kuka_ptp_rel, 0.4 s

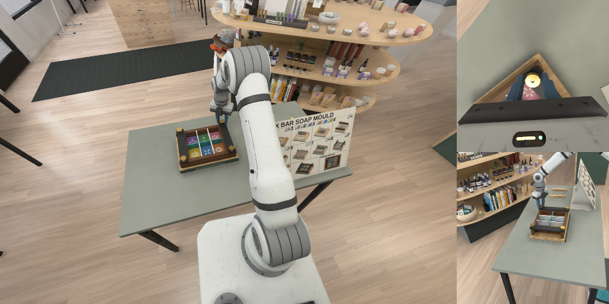R joints -4 48 84 0 49 32, 684 46 914, 1 0 -100, -47 -88 0, 34. Torso joints 540. Base. Camera -3 137 1563, 59 -11 -80, -18 -98 0

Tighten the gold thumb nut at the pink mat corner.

PTP_REL {A1 -0.10, A2 0.17, A3 -0.34, A4 -0.22, A5 0.32, A6 -51.02}
